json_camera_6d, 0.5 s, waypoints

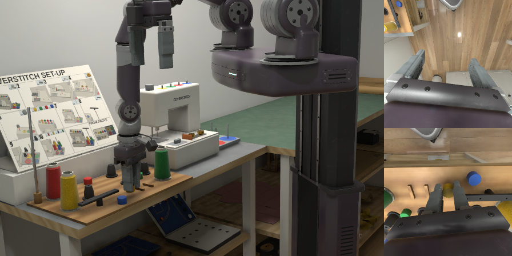R -175 166 1500, 2 97 22, -47 21 -86, 25. L -85 -141 1084, 3 97 22, 63 15 -76, 94. Base. Camera 537, -3 -97 -23
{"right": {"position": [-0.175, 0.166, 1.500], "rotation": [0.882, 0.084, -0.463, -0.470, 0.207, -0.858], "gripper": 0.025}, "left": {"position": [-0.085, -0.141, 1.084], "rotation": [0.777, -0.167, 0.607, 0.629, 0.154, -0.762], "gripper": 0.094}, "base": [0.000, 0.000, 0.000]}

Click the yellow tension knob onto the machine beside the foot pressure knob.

{"right": {"position": [-0.139, 0.001, 1.599], "rotation": [0.848, 0.093, -0.522, -0.529, 0.205, -0.823], "gripper": 0.000}, "left": {"position": [-0.085, -0.141, 1.085], "rotation": [0.777, -0.166, 0.607, 0.629, 0.155, -0.762], "gripper": 0.094}, "base": [0.000, 0.000, 0.000]}
